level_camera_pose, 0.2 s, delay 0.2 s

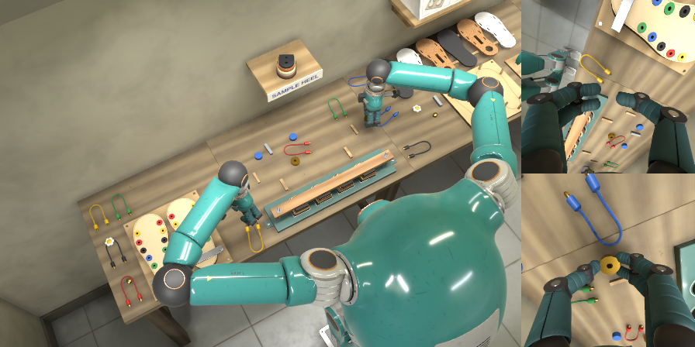R 277 1439 959, 0 100 0, 15 0 -99, 20, tips 0 -18 145, 12 19 147, -12 19 146. L -129 1333 577, 0 100 0, -77 0 64, 19, tips 0 19 129, 12 -17 131, -12 -17 131. Base. Camera 1475, -5 88 47, 100 6 0
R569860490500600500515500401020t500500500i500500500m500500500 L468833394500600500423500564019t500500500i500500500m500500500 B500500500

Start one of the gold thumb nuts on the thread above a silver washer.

R573847476501600499559499419005t500510497i500490497m500492498
